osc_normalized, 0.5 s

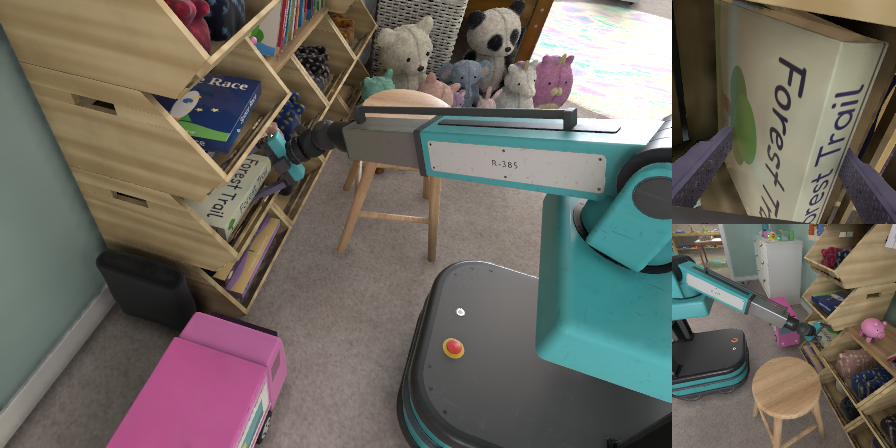R 835 -159 358, 75 36 -55, -58 -4 -81, 104. Camera 349 596 1157, 18 -66 -73, -94 -34 7

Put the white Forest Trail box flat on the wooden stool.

[-0.052, -0.002, 0.205, 0.034, -0.474, 0.000, -0.63]
